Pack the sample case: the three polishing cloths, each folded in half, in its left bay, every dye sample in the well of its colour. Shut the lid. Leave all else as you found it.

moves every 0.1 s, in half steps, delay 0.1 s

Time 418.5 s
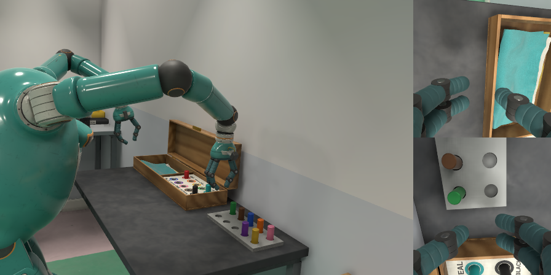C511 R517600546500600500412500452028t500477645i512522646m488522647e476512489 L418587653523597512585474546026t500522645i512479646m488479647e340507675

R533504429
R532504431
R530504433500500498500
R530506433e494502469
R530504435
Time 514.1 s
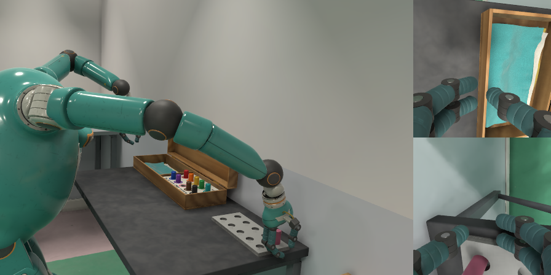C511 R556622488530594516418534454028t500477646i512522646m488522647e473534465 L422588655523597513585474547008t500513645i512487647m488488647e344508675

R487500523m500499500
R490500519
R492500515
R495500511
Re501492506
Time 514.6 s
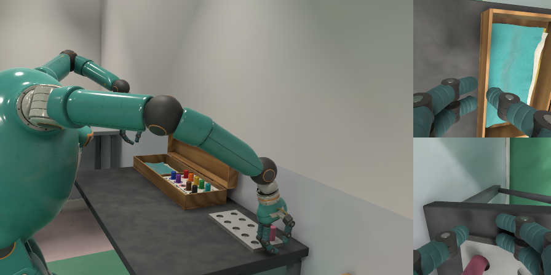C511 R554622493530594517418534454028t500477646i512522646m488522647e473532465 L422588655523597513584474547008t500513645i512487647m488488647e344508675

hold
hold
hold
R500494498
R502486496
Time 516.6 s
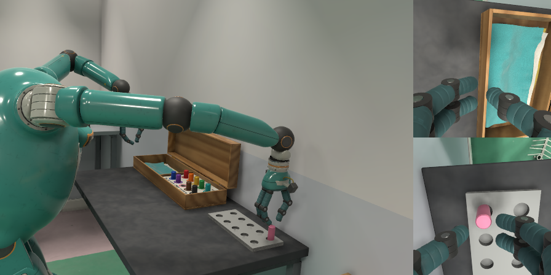C511 R551608505500600500412500452028t500477646i512522646m488522647e479535492 L422588655523597513585474547008t500513645i512487647m488488647e344508675

hold
R502504500
R502508500
R500514500
R500516498
R500518498
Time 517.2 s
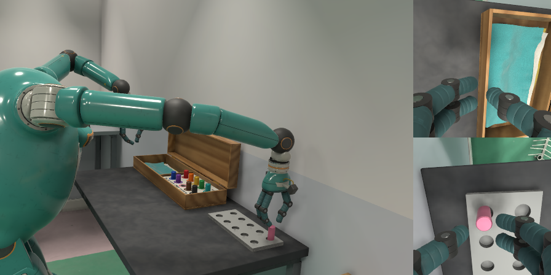C511 R551610505500600500412500452028t500477646i512522646m488522647e479537493 L422588655523597513584474547008t500513645i512487647m488488647e344508675

R500518498
R502518500
R500518500
R500516500
R502508500
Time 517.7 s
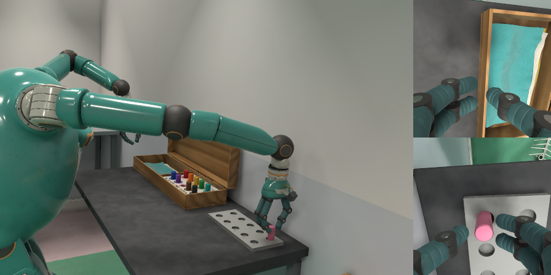C511 R551615505500600501412500452028t500477646i512522646m488522647e479541495 L422588655523597512585474547008t500513645i512487647m488488647e344508675

R500504502
R500502500
R500500498
hold
hold
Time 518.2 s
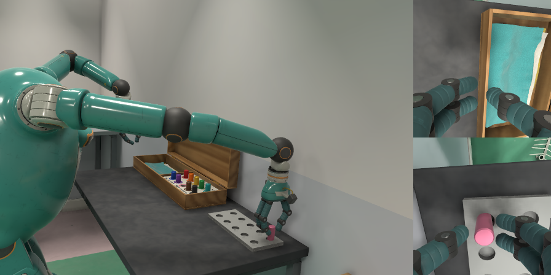C511 R551616505500600501412500452028t500477646i512522646m488522647e479542495 L422588655523597513584474547008t500513645i512487647m488488647e344508675

Rt500504500i500496500m500496500
Rt500505500m500495500
Rt500505500i500496500m500495500
Rt500505500i500496500m500495500
Rt500505500i500496500m500495500
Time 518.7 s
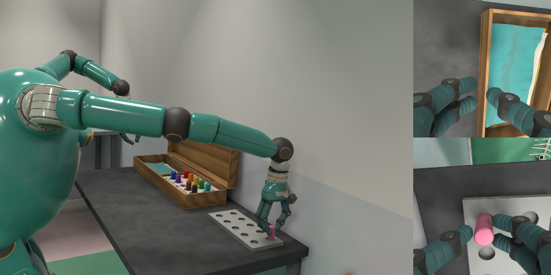C511 R551616505500600501412500452017t500483646i512518646m488516647e479542495 L422588655523597513584474547008t500513645i512487647m488488647e344508675

Rt500505500i500496500m500495500
Rt500501500i500496500m500499500
Ri500498500
Rt500505498i500498499m500496498
Rt500510496i500496498m500493497
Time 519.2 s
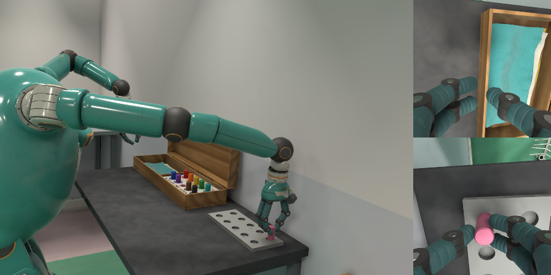C511 R551616505500600501412500452013t500485646i512515647m488514647e479542495 L422588655523597513584474547008t500513645i512487647m488488647e344508675

hold
Ri500495498
Rt500507497
Rm500493498
hold
hold
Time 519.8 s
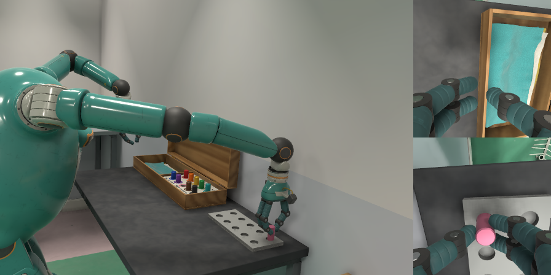C511 R551616505500600501412500452011t500486645i512515646m488514647e479542495 L422588655523597513585474547008t500513645i512487647m488488647e344508675

R500494500
R500488500
R500478500
R500472500t500508497i500494498
R500462500
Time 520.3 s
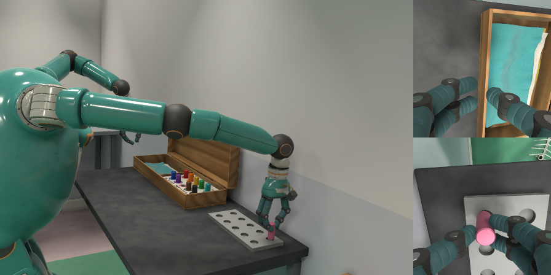C511 R551612505500600500412501452011t500487645i512515646m488514647e479538493 L422588655523597513584474547008t500513645i512487647m488488647e344508675

R500456500m500492497
R498460502
R495470505
R491470509
R486464516t500509497i500493498
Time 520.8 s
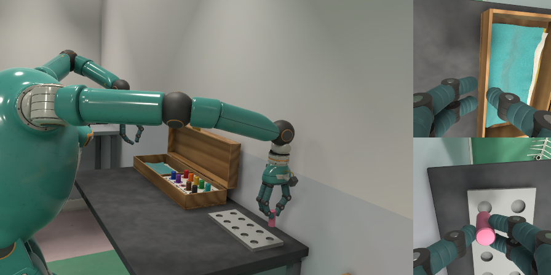C511 R550602506500600500412501452011t500486645i512515646m488514647e479530489 L422588655523597512585474547008t500513645i512487647m488488647e344508675

R476460529
R467462542
R460474552t500509496e491450489
R457490555
R455498555500500502500
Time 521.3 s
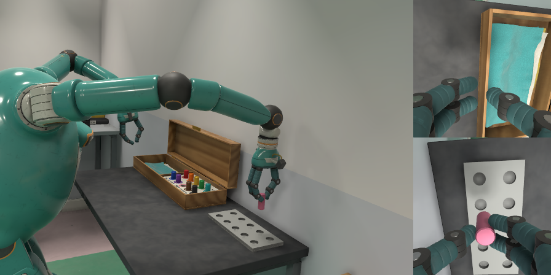C511 R542595518501600500412501452011t500487645i512515646m488514647e476517485 L422588655523597513584474547008t500513645i512487647m488488647e344508675

R455500555
R455500555
R455500555
R455500555
R455500557
